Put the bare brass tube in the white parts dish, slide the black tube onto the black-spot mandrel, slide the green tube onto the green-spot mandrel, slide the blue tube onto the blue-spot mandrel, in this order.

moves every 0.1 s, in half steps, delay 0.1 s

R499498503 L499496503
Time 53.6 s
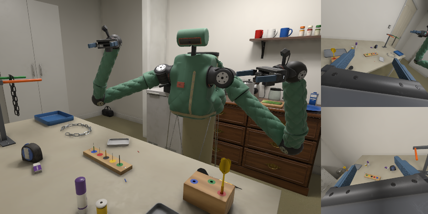C514 R421483497487517402401506514110e381575606 L584514429403509478477491597110e687612492

R499494503 L499492503
R500484504e502490499 L500482504e499484498
R500470504e503478501 L500470504e499470498
R500456504e502466499 L500456504e499458498
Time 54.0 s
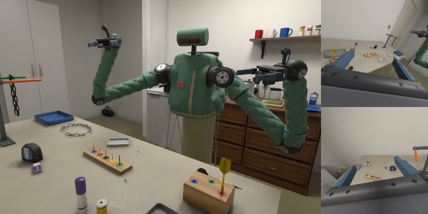C514 R421481497487517402401506514110e380574606 L584512428403509478477490597110e687611491

R500450504e502458495 L499448503e501452493
R499444503e500452491 L499442503e503446489
R499450503e502460495 L499450503e502452492
R499456503e503464496 L499456503e501456497
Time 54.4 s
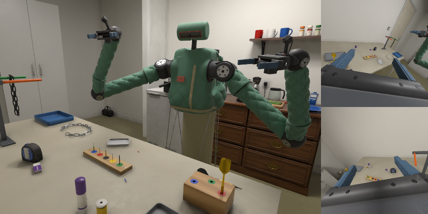C514 R421470497487517402401506514110e380563605 L584501429403509478477491597110e687601490

R498460505e503466501 L500458504e499460498
R498458505e502464499 L498456505e498458497
R500458504e503466498 L498456505e498458497
R499456503e503464496 L499456503e499456498
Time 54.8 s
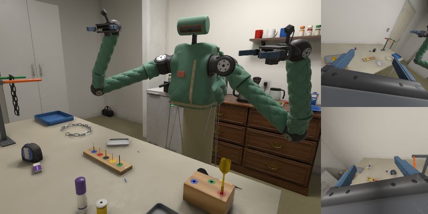C514 R421462497487517402401506514110e380554605 L584493429403509478477491597110e687592490

R499456503e502464499 L501456502e499456498
R500456504e502462499 L499454503e501456497
R500456504e502464499 L500456504e501456497
R497462504e503468501 L500462504e498462501
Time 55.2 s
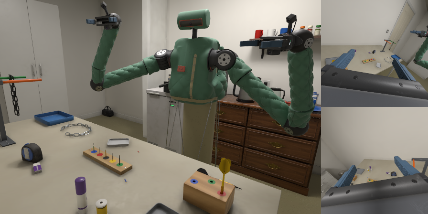C514 R421452497487517402401506514110e380545605 L584483428403509478477491597110e687583490

R497476504e506480506 L499474503e494474506
L497488504
R500496504
hold
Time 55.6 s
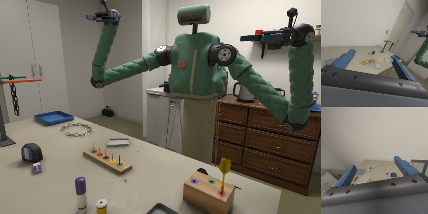C514 R421448497487517402401506514110e381540607 L584479429403509478477491597110e687577492

hold
hold
L489504504496500497500
L471514502490500494500
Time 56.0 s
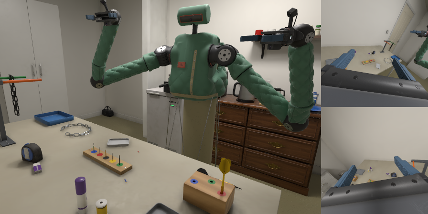C514 R421448497487517402401506514110e381540606 L584479428403509478477491597110e687578492

L452528500482500489500
L436540497475500484500
L423550497468502479500
L417554496461504476460
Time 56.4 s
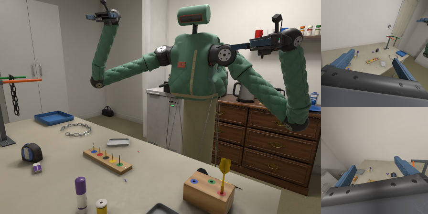C514 R421448497487517402401506514110e381540606 L572487427404514476477508597110e686577490

L413558496456506470460
L416556497452506467460
L416556497451510466460
L416558497450512464460
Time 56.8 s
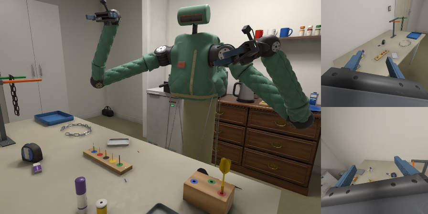C514 R421448497487517402401506514110e381540606 L553500426407527474488544589070e687571484

L416558497446516461460e478454437
L415556495445518460500e462460432
L415556495446522457500e448466428
L416556497448524456500e435474429
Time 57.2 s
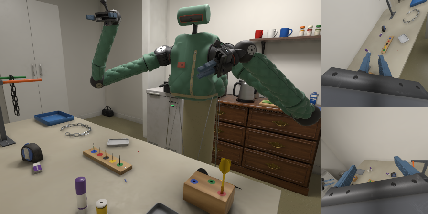C514 R421448497487517402401506514110e381540606 L534514425414542471515575564024e683561472

L415556495447528454500e422482431
L415556495447532454500e413486434
L416554497451534454500
L416556497454534455500
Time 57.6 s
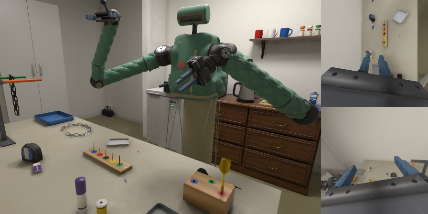C514 R421448497487517402401506514110e381540606 L518525423423555469547583530024e669556458

L415554495455536457500
L415556495459540456500
L419554495463538459500
L417554496465540458500
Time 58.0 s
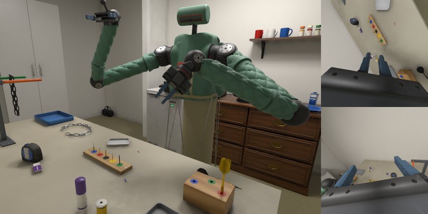C514 R421448497487517402401506514110e380540606 L499538422434568468575565487024e649553447

L420554497469538460500
L417554496472538463500e397490473
L419556495476538465500e399492479
L420558492479536466500e401490482
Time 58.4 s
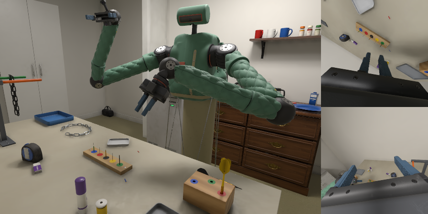C514 R421448497487517402401507514110e380540606 L478552420448579468580530448024e629550439

L425560489481534470500e405490487
L431562488485530474500
L439564486488526479500
L452556484492518486500
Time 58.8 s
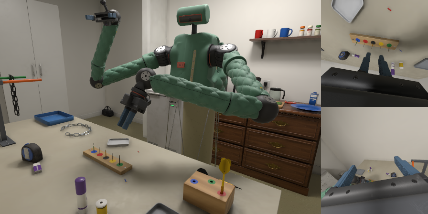C514 R420448497487517402401507514110e380540606 L461567418459586468568505427024e609547436

L467548486496508493500
L479536487
L488524491
L495512496
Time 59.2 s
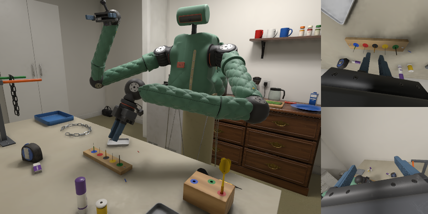C514 R421448497487517402401507514110e380539606 L454577414462587468564500423024e601548437

hold
hold
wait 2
L503498501500502500500
L504496500
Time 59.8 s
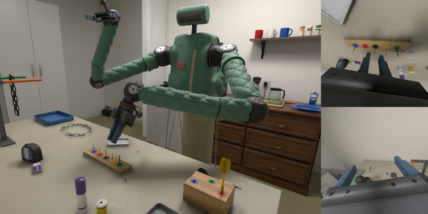C514 R421448497487517402401507514110e380539606 L453578414461587468564500423024e600548437

L507494501
hold
hold
hold
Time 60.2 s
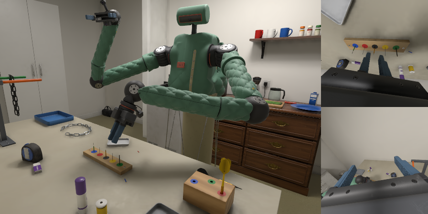C514 R421448497487517402401507514110e380539606 L454578414461587468563500422024e601548437

hold
hold
hold
hold
L501496502
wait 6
L503496501500500500489
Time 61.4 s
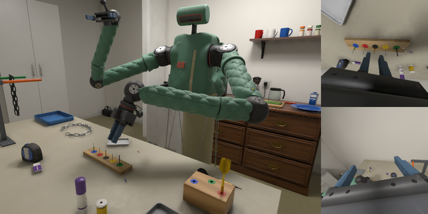C514 R421448497487517402401507514110e380539606 L454578414461587469563500422024e600548437

hold
hold
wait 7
L501496502
hold
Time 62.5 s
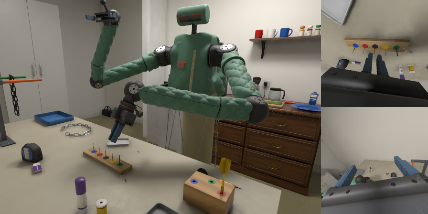C514 R421448497487517402401507514110e380539606 L454578414461587469563500422013e600548437

hold
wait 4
L494512494e482516508
L488528486
L480542481500498500500
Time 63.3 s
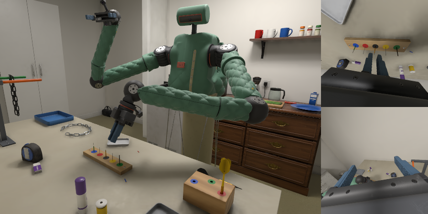C514 R421448497487517402401507514110e380540606 L454578414461587468563500422013e600549438

L479542480
L485534486
L494518490
L498506497
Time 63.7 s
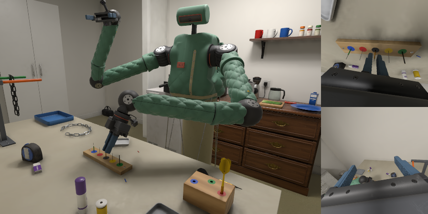C514 R420448497487517402401507514110e380540606 L449588410462587468564500423013e595552439

hold
hold
hold
hold
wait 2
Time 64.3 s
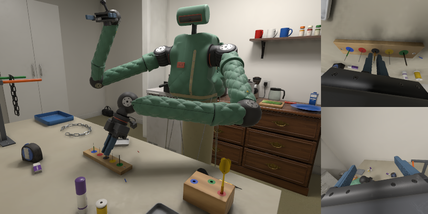C514 R421448497487517402401507514110e380539606 L448589409462587468564500423013e595552440

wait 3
L503496501500500500493
hold
L503498501
hold
hold
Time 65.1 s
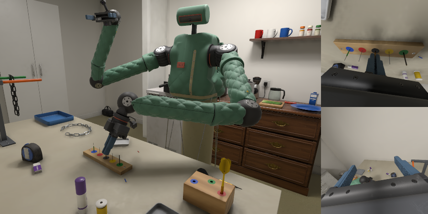C514 R421448497487517402401507514110e380539606 L448589409462587468564500423003e595552440

hold
L503498501500500500497
hold
hold
L503498501500500500504
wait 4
L503488501500500500490
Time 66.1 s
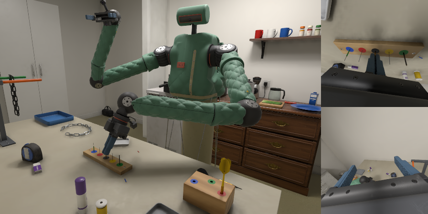C514 R421448497487517402401507514110e380540606 L448589409462587468564500423002e595552440

L503476501
L503460501
L503450501
L503442501e484486495
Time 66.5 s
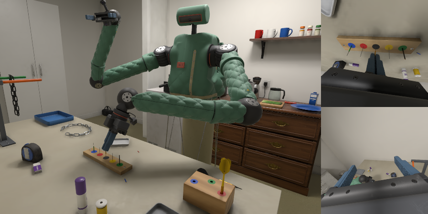C514 R421448497487517402401507514110e380539606 L448584409462587468564500423002e595550439

L501440502
L502452512503500498500
L505466525508500493500
L506484543511500487500
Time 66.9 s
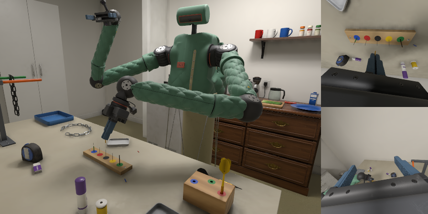C514 R421448497487517402401507514110e380539606 L448573411463588470563500423002e594546437

L505496562516500480500
L507504581523500471500
L509504589527500466500e432498510
L509504594532500464500e426502516
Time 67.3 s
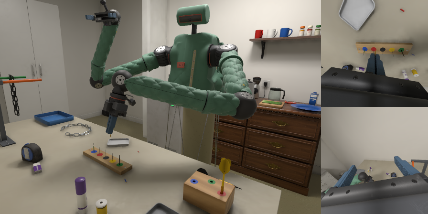C514 R421448497487517402401507514110e380539606 L449573425479596482564500423002e587543437

L510506586532500464500e430484510
L508510580527500466500e440462499
L508516571525500470500e450450493
L508530551521500477500e460456495
